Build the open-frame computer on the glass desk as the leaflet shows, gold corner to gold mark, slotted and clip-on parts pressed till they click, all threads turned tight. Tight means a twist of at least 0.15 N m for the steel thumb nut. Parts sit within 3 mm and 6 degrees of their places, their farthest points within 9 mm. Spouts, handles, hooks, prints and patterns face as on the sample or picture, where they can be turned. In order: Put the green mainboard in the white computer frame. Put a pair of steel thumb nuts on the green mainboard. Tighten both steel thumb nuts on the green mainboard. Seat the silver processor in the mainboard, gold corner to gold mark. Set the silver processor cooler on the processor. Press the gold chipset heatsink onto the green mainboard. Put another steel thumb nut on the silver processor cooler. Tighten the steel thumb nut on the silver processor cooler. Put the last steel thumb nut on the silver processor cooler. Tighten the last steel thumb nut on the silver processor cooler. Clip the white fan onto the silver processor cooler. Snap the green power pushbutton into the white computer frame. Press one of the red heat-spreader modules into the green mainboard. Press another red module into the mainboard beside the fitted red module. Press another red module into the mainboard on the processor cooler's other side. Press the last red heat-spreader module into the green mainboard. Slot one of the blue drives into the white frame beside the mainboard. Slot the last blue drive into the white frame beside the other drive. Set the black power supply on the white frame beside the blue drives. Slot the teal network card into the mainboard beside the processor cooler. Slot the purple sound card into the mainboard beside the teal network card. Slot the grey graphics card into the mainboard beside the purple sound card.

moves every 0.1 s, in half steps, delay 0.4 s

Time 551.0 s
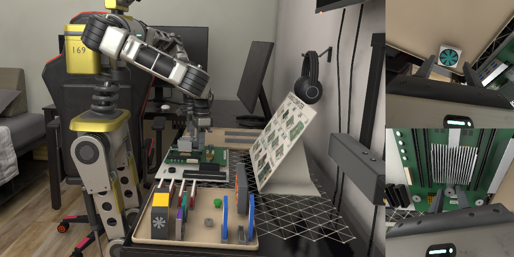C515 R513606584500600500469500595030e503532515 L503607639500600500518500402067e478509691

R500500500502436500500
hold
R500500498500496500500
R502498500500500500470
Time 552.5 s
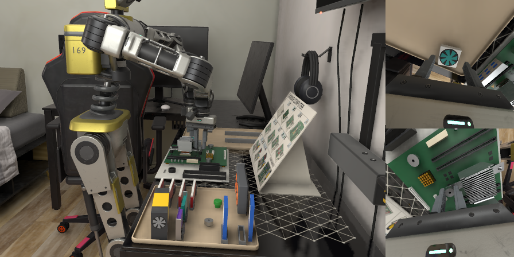C515 R512606583500600500408500539020e506527516 L503607639500600500518500402067e478509692

R502500500500614500500
R502500500500612500500
R502500500500612500500
R502500500500614500500
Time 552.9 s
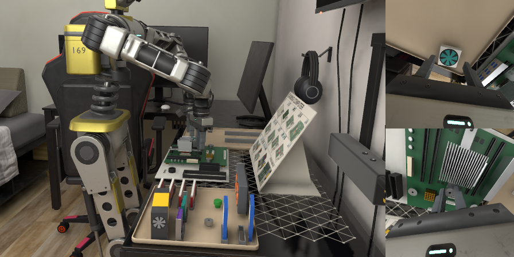C515 R512606583500600500466500594020e504531515 L503607639500600500518500402067e478509692

R502500500500614500500
R502500500500612500500e486522499
R502500500500612500500
R500500500500612500500
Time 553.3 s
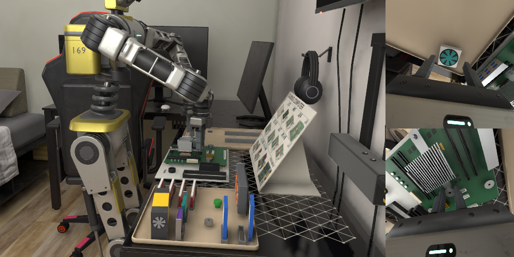C515 R512606584500600500547500588020e501536514 L503607639500600500518500402067e478509692

R500500500500612500500
R500500500500612500500
R500500500500614500500
R500500500500614500500e478526504
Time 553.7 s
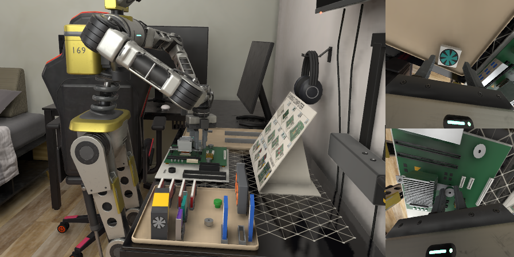C515 R512606584500600500597500524020e498542514 L503607639500600500518500402067e478509692

R500498500500612500500
R500498500500612500500
R500498500500612500500
R500498500500612500500
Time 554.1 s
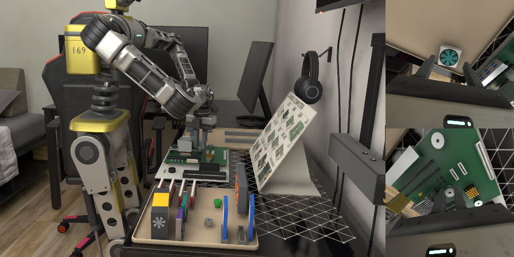C515 R513606584500600500583500444020e492549514 L503607639500600500518500402067e478509692

R500498500500612500500
R500498500500612500500e471522516
R500498500500612500500
R500498500500612500500
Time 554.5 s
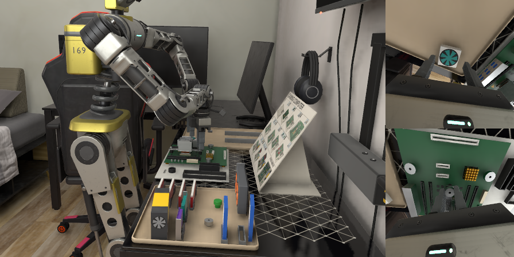C515 R513606584500600500513500401020e487555516 L503607639500600500518500402067e478509692

R500498500500612500500
R500498500500608500500e466518526
R500498500500584500500
R500498502500554500510
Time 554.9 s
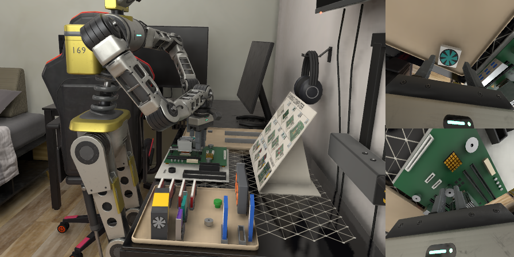C515 R513606583500600500436500423020e480560520 L503607639500600500518500402067e478509692

R500498500500526500509
hold
hold
hold
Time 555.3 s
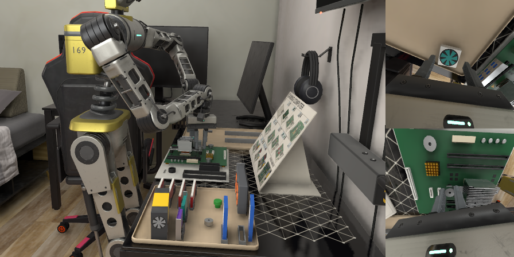C515 R513606583500600500401500488020e472564525 L503607639500600500518500402067e478509691

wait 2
R500500502500456500500
R500500502500412500500
R502500500500394500500e540480471
R500502498500392500500
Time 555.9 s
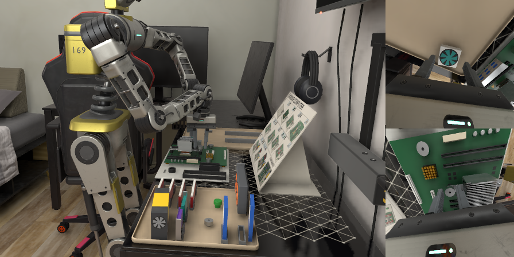C515 R513606583500600500400500500029e471565526 L503607639500600500518500402067e478509691

R500500500500392500500
R500500500500392500500
R500500500500392500500e536472478
R500500500500392502500
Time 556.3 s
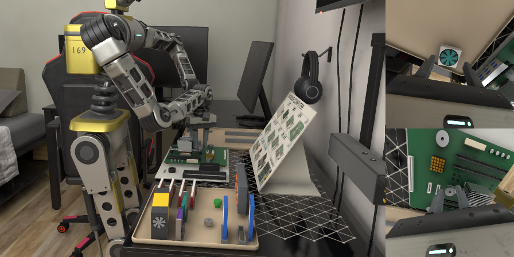C515 R513606584500600500413500450029e476562522 L503607639500600500518500402067e478509691

R500500500500394502500
R500500500500394500500
R500500500502392500500
R500500500500392500500
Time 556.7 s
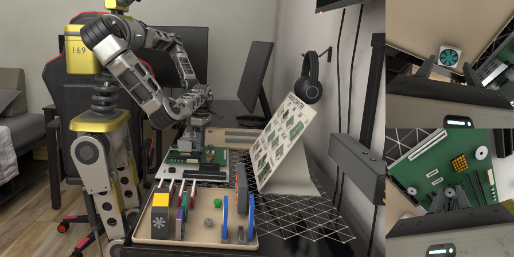C515 R512606584501600500476500403029e484557518 L503607639500600500518500402067e478509692

R500500500500392500500e529468492
R500500502500392500500
R500500500500392500500
R500500500500394502500
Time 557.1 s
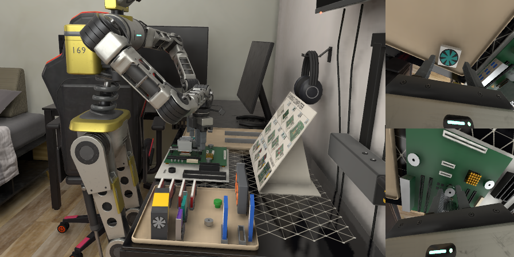C515 R512606584500600500553500415029e490551515 L503607639500600500518500402067e478509692

R500498500500394502500
R500498502500392500500
R500500502500392500500
R500500500500392500500
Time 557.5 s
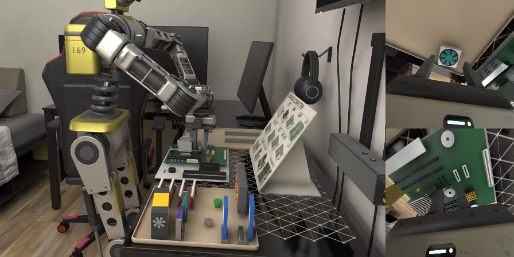C515 R512606584501600500598499479029e495545514 L503607639500600500518500402067e478509691

R500500500502392500500e518470501
R500500500502392500500
R500500500500392500500
R500500500500392500500
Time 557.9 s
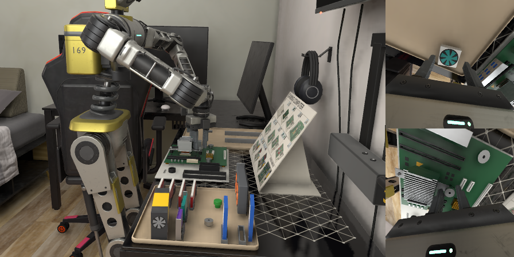C515 R512606584500600500584500555029e499540514 L503607639500600500518500402067e478509692

R500500500500392500500
R500500500500392500500
R500500500500392500500
R502500500500392500500
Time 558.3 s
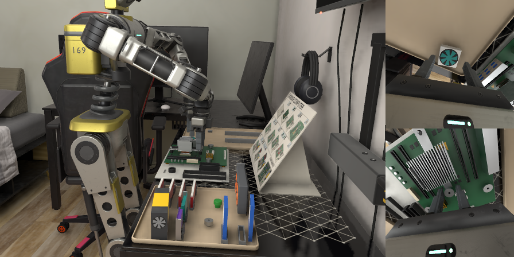C515 R512606584500600500519500598029e502534514 L503607639500600500518500402067e478509692

R500500500500392500500
R500500500500400500500e509476509
R500500500500438500500
R500500500500476500500
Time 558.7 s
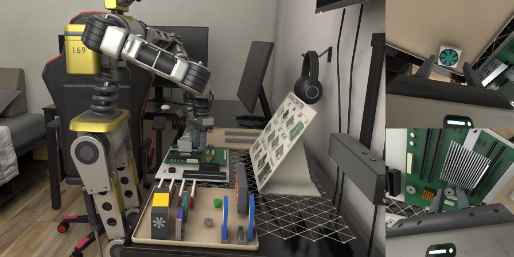C515 R513606584500600500442500582029e504529516 L503607639500600500518500402067e478509692

hold
R500500500500500500471
hold
hold
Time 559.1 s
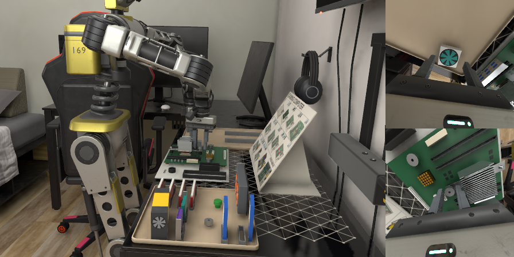C515 R513606584500600499404500529029e506525517 L503607639500600500518500402067e478509692

hold
hold
hold
R500500500500548500500
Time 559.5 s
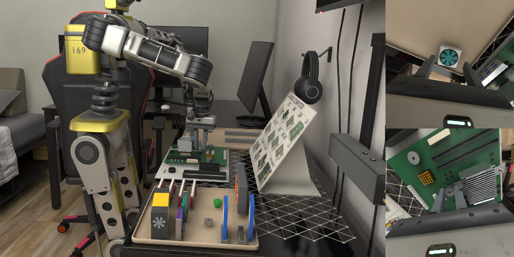C515 R513606584500600500404500527021e506525517 L503607639500600500518500402067e478509692

R500500500500594500500
R500500502500610500500
R498500502500612500500
R498500502500614500500
R498500502500612500500
R498500502500612500500e490518495
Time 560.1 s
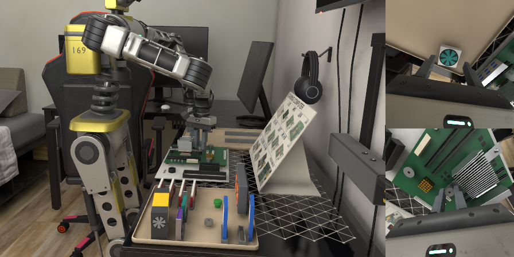C515 R513606584500600500424500565021e505527516 L503607639500600500518500402067e478509692

R498500504500612500500
R498500504500612500500
R498500504500612500500
R498500504500612500500
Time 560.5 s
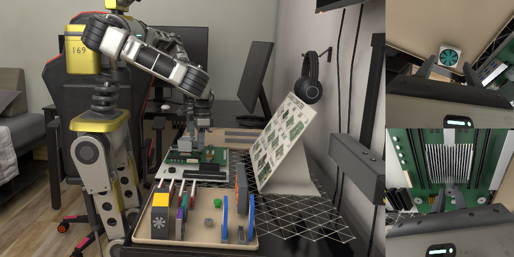C515 R513606583500600500497500600021e503532515 L503607639500600500518500402067e478509692

R498500504500612500500
R500500506500612500500
R500500506500614500500e484524505
R500500506500614500500
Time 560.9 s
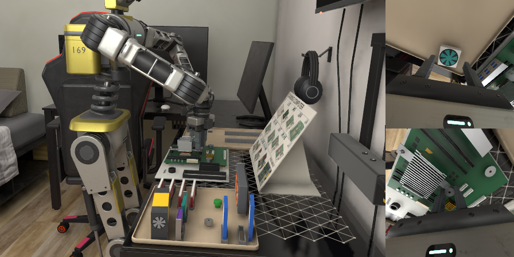C515 R513606583500600500572500569021e500537514 L503607639500600500518500402067e478509691

R500500506500612500500
R500500506500612500500
R502500506500612500500
R502500506500612500500
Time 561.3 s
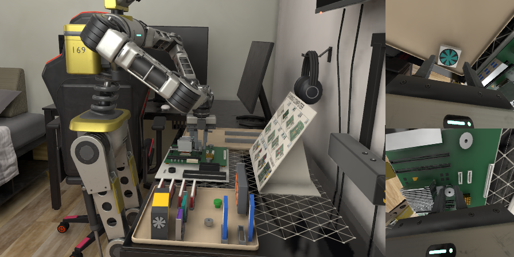C515 R512606583500600500600500492021e497543513 L502607639500600500518500402067e478509691

R502500504500612500500e477526512
R502500504500612500500
R502498504500612500500
R502498504500612500500
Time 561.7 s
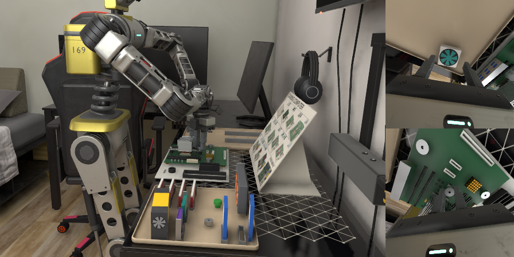C515 R512606583500600500561500421021e491550514 L502607639500600500518500402067e478509691

R502498504500614500500
R502498502500614500500e468522522
R502498502500612500500
R502498502500612500500
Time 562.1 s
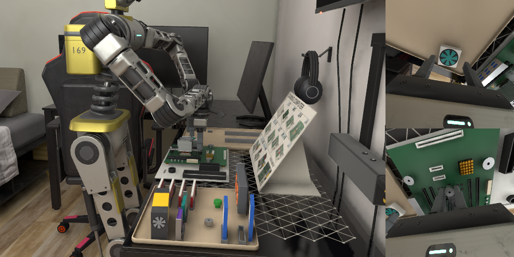C515 R512606584500600500483500401021e485556517 L503607639500600500518500402067e478509692

R502498502500608500500
R502498500500584500500e477512520
R500498500500554500510
R500498500500526500508
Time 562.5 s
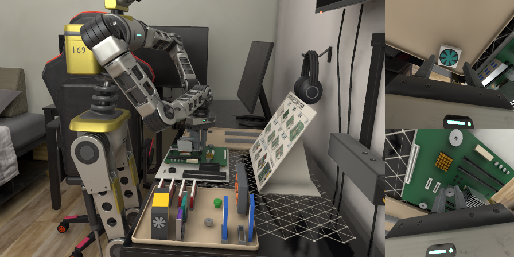C515 R512606584500600500415500447021e478561521 L503607639500600500518500402067e478509692

hold
hold
hold
hold
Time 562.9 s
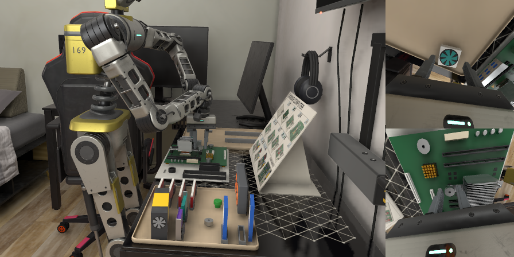C515 R513606584500600500400500498031e472564525 L503607639500600500518500402067e478509691

R500500500500456500500
R500500500500412500500
R500500500500394502500
R500500500500392502500e540476475
R500500500500392500500
R500500498500392500500
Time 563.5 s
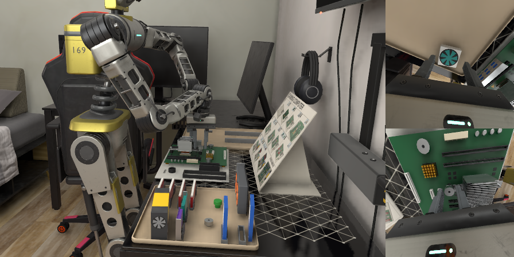C515 R512606584500600500401500487029e473564525 L503607639500600500518500402067e478509691

R500500500500392500500
R500500500500392500500
R500500500500392502500e535470484
R500500500500394502500
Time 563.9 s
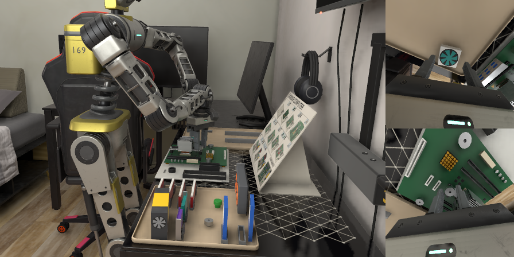C515 R513606584500600500440500420029e481559520 L503607639500600500518500402067e478509691

R502500500500394500500
R500500500500392500500
R500500500500392500500
R500500500500392500500
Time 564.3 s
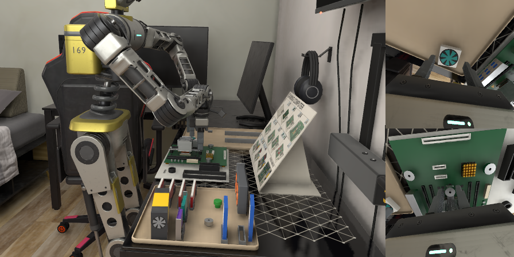C515 R512606584500600500516499401029e488554516 L503607639500600500518500402067e478509692

R500500500500392502500
R500500500500392502500e524466496
R500500500500392500500
R500498500500394500500
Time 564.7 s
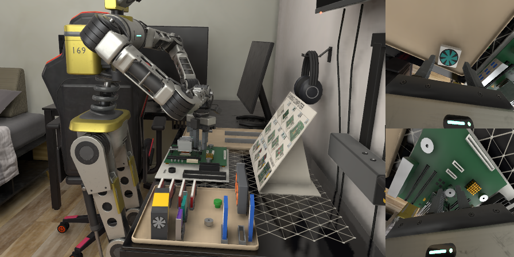C515 R513606584501600500582499442029e493548514 L503607639500600500518500402067e478509692

R500500500500394500500
R500500500500392500500
R500500500500392500500
R500498500500392500500
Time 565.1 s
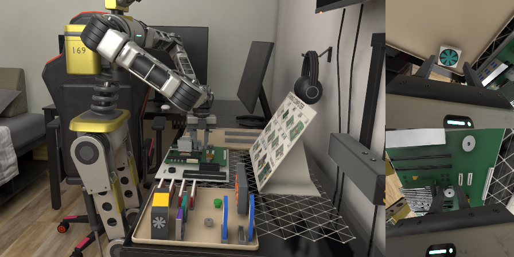C515 R513606584500600500598500519029e498541514 L503607639500600500518500402067e478509692

R500500500500392500500
R500500500500392500500
R500500500500392500500e514472505
R500498500500392502500
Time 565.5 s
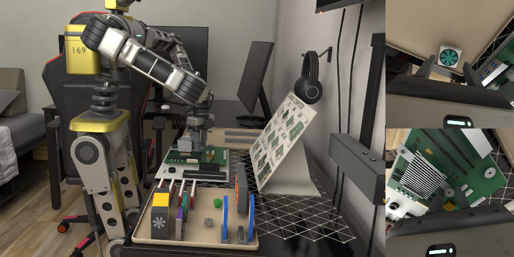C515 R513606584500600500555500583029e501536514 L503607639500600500518500402067e478509692

R500500500500392502500
R500500500500392500500
R500500500502392500500
R500500500502400500500
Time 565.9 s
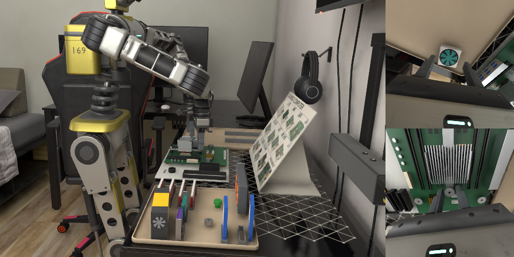C515 R513606584500600500479500598029e504531515 L503607639500600500518500402067e478509692

R500500498500436500500
hold
hold
R500500500500500500471
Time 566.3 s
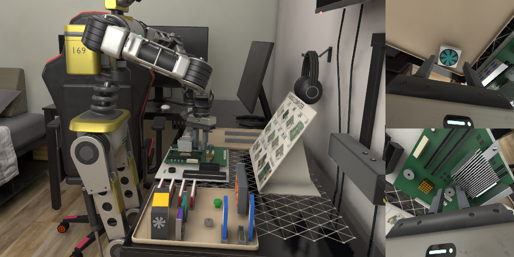C515 R513606584500600500415500553029e506527516 L503607639500600500518500402067e478509692

hold
hold
hold
hold
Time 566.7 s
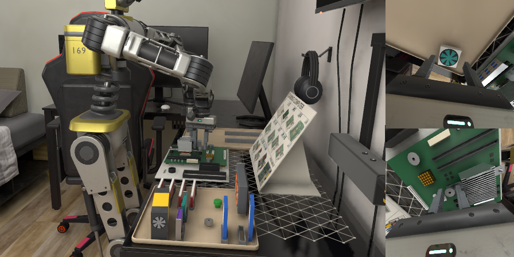C515 R512606583500600500404500527029e506526516 L503607639500600500518500402067e478509692

hold
R500500500500548500500
R500500500500594500500e496510498
R500500500500610500500
R500500500500612500500
R500500500500614500500
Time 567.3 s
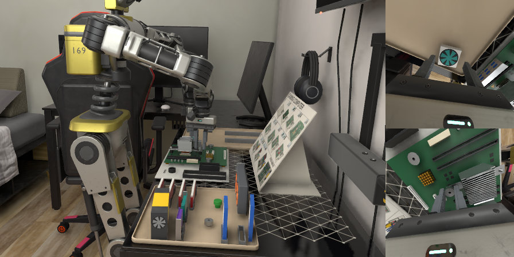C515 R512606583500600500405500530021e506526516 L503607639500600500518500402067e478509692

R500500500500612500500
R500500500500612500500
R502500500500612500500
R502500500500614500500e490520497
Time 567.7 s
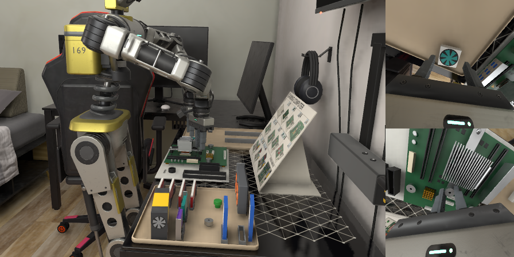C515 R512606583500600500457500590021e505529515 L503607639500600500518500402067e478509692

R502500500500614500500
R500500500500612500500
R500500500500612500500
R500500500500612500500
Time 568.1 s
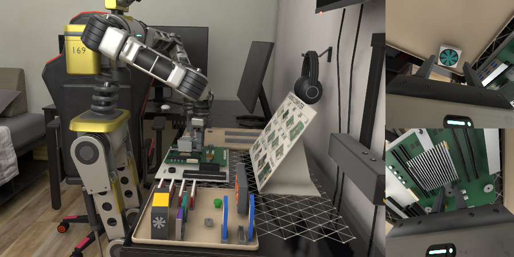C515 R512606584500600500538500593021e502534514 L503607639500600500518500402067e478509692

R500500500500612500500
R500500500500614500500
R500500500500614500500e482522503
R500500500500612500500
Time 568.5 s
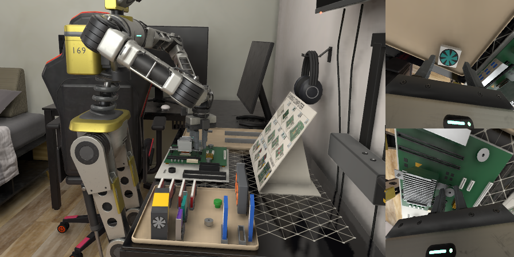C515 R512606584501600500594499534021e499540513 L503607639500600500518500402067e478509692

R500500500500612500500
R500500500500612500500
R500500500500612500500
R500500500500612500500
